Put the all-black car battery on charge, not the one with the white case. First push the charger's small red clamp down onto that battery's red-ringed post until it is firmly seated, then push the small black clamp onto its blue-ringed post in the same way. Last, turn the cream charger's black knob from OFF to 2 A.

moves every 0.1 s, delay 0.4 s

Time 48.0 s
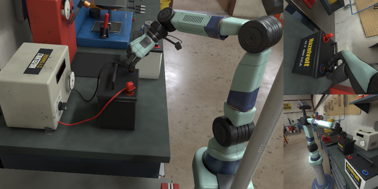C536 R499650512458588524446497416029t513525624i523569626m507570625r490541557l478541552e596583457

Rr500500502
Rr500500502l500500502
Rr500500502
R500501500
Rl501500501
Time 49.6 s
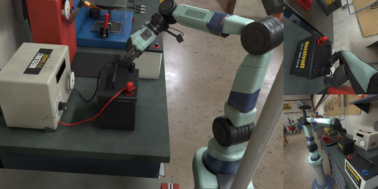C536 R499640510461589523443496418058t515510624i524584626m506583625r490541566l479539560e597583454

R434504475486529489500
R440507477487532491500
R451510480490535492500
R460512483492537493500
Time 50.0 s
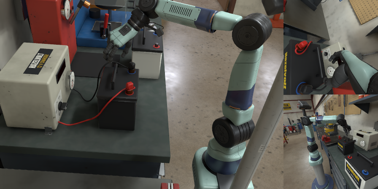C536 R480636502478596516426494433058t515510624i524584626m506583625r490541566l479539560e591584464

R469513486494538495500
R476514488496539496500
R481514490497539497500
R484515491497539498500
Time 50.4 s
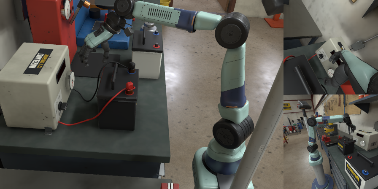C536 R461638494493600506408496462058t515510624i524584626m506583625r490541566l479539560e578587470

R486516492497539499500
R487516491496539501500
R489517491496538504500
R490516491495538507500
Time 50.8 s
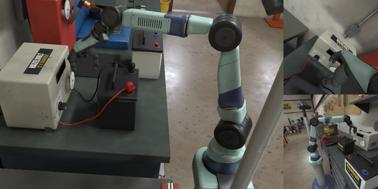C536 R453643490501600501400501503058t515510624i524584626m506583625r490541566l479539560e572588466

R491516491495537509500
R491516491494537511500
R492517491494536514500
R493516491494535516500
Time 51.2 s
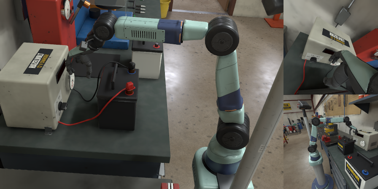C536 R449648487501600497410502544058t515510624i524584626m506583625r490541566l479539560e568589460

R494517491494535518500
R494517491494534518500e492503475
R494517490494534519500
R493517490494534519500
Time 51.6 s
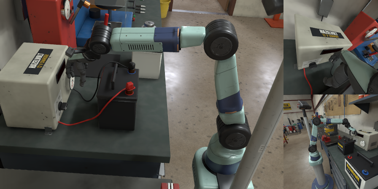C536 R445653484488599493435498576058t515510624i524584626m506583625r490541566l479539560e566589454

R494516490494534519500
R494517490495533518500
R495514491496528515500
R495511493497522512500
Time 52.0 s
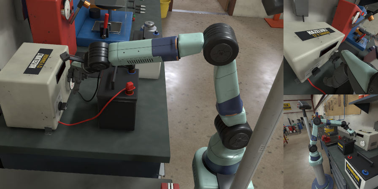C536 R442658481466594495469494595058t515510624i524584626m506583625r490541566l479539560e564590447

R497506496498514508500
hold
hold
hold
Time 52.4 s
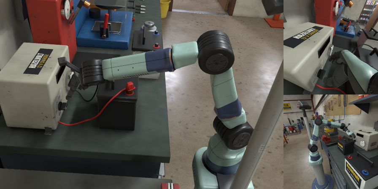C536 R440663478448585505505497600058t515510624i524584626m506583625r490541566l479539560e559593439

hold
R498505500
R497510501
R494520502
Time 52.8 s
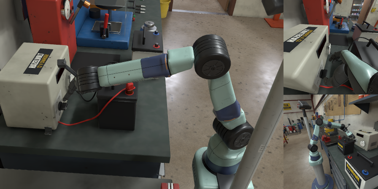C536 R439665477443582510518500598058t515510624i524584626m506583625r490541566l479539560e556594437

R492526502500501500500
R491529502
R491527502
R492524502
R492522502
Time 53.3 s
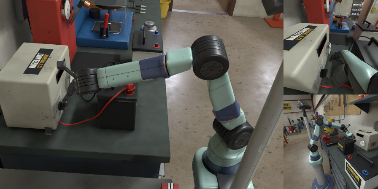C536 R438667478443582510518500598058t515510624i524584626m506583625r490541566l479539560e555595436

R493519501
R495516501
R497510500
hold
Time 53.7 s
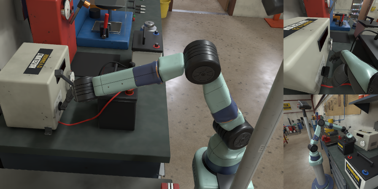C536 R435676478443582511519500598058t515510624i524584626m506583625r490541566l479539560e549599435

hold
hold
Rt500506500i500496499m500495500
hold
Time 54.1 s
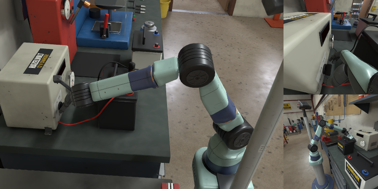C536 R433681479443582511519500598058t515510624i524584626m506583625r490541566l479539560e546601434

Ri500495500m500495500
Rt500504500i500495500m500495500
Rt500504500m500495500
Ri500495500m500495500
Rt500503500i500496500m500499500
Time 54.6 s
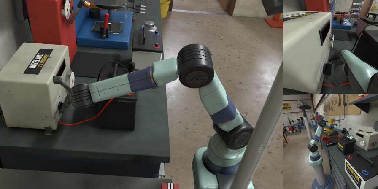C536 R433682479443582511518500598051t515514624i524581625m506580625r490541566l479539560e546601434

Rt500503500i500496500m500501500
Rt500499500i500496500
Rt501500500i500501500m500499500
Rt501509499i499496500m500494499r500500499l500500499
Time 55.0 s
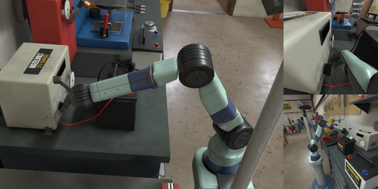C536 R433682479443582511518500598042t515518624i524576625m506575625r490541566l479539560e546601434

Rt501518497i499492499m500490498r500500497l500500497
R500501500499500500500t502523495i499489498m500489497
R500500501495500500500r500500497
R500500502490500500500t502523494i499488497m500487496r500500497l501501498
R500500503484500500500l501501498
R500501504479500501500t501516497i499492499m499491498r500500497l501501498
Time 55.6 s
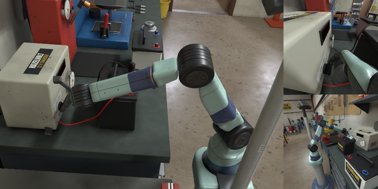C536 R433682479443582511518500598038t515521624i524572625m506574625r490541564l479539558e546601434

R500501504477500501500m499491498l500500498
R500501504475500501500r500501497l500500498
R500502503475500501500t502519496i499491498m500490498l500500498
R500502503475500501500t502522494i499490497m500489497r500501498l500501498
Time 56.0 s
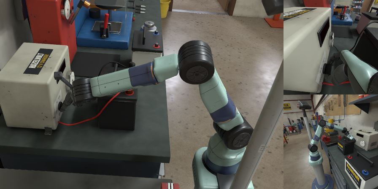C536 R433682479443582502519511598037t515521624i524571625m507574625r490541561l479540555e546600437

R500502503475500502500t503524494i498489497r500501498
R500502503475500502500m500489497l500501499
R500502503475500502500r499501499l500501499
R500502503475500501500t502521495i499490498r499501499
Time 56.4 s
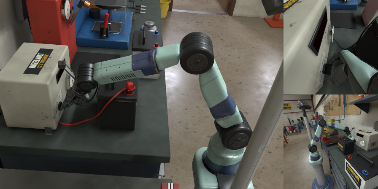C536 R433682479443580483519533593037t515520624i524571626m506573625r490541558l479540553e548598448

R500503503475499501500t503523494i499489498m499488497
R499503503475499501500t502521495i499490498m499489497
R500503502475500502500t502519495i499491498m499491497
R500503502476500502500t502521495i499490498m500490497
